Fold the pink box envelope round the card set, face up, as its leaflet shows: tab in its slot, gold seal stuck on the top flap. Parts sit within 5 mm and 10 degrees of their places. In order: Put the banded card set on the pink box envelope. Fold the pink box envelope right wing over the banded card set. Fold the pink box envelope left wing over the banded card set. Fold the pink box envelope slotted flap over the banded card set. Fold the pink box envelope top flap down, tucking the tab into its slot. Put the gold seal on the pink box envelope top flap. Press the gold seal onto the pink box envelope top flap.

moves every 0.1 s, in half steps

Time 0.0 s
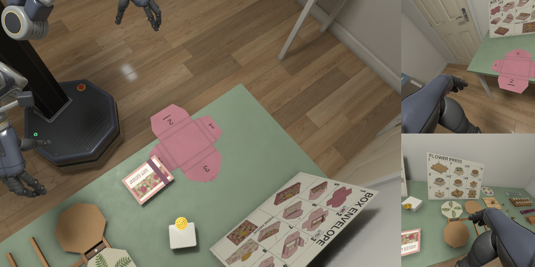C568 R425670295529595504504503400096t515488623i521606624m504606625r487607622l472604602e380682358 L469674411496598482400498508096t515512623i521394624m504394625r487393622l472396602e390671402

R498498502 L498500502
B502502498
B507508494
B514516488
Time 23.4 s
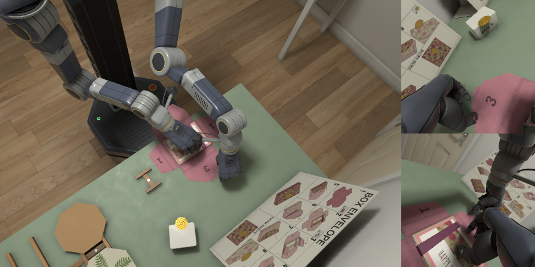C568 R515735335522597489586476455014t515526624i515567625m506544575r490541566l479539559e418722383 L540738314497598517485483597015t515474624i515433625m506456574r490460566l478461559e493693391

hold
hold
R500512500 L496502504
L493502507
Rt500498500 L491502509
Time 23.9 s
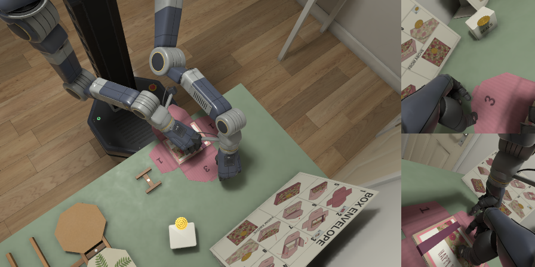C568 R515736335521597489586476455014t515527624i515567625m506544575r490541566l479539559e418722383 L540738315497599517485483597015t515474624i515433625m506456574r490460566l478461559e493694391

L493502509
L493502509
L493502509
L496498506
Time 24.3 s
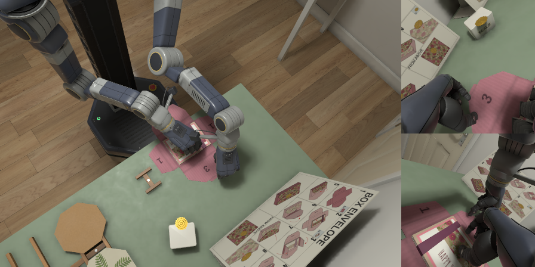C568 R515736335521597489586476455014t515527624i515567625m506544575r490541566l479539559e418722383 L539738316498599517485483597015t515474624i515432625m506456574r490460566l478461559e491695393

Rt500498501 L496494504i500501500
L496490504i500502500
Rt499498501 L496486504i500503500e495492494
Rt499498501 L498482504i500505500
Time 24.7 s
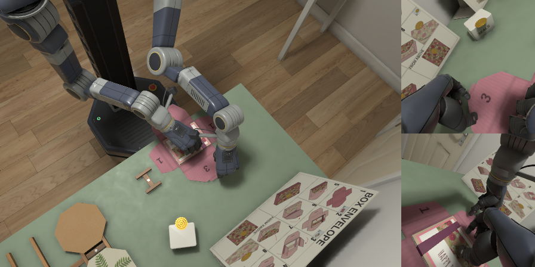C568 R516736334521597489586476455014t515526624i515567625m506544575r490541566l479539559e418722383 L538736317497599517485483597017t515474624i514429626m506456574r490460566l478461559e490695392

L498480504i501506499
Rt499498501 L496480506i501506499
L493478509i501507499
L491476511i501507498
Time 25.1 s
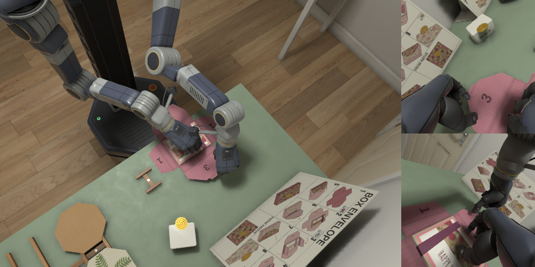C568 R516735334521597489586476455014t515526624i515567625m506544575r490541566l479539559e418722383 L538732317498599516485483597017t515474624i514429626m506457574r490460566l478461559e489694392

L489476513i502509498
L487478517
Rt499497501 L487484517i502510498
L491494513i502511498
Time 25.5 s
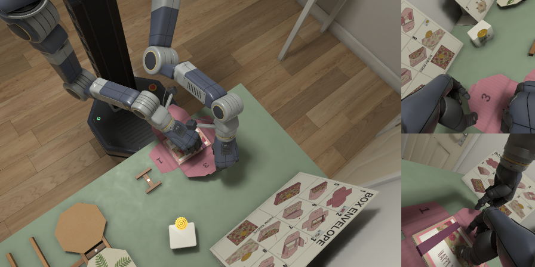C568 R516735335521597489586476455014t515526624i515567625m506544575r490541566l479539559e418722383 L536726320498599516484484597016t515474624i514430626m506456574r490460566l478461559e487694392

L495500508
Li502510498
hold
hold
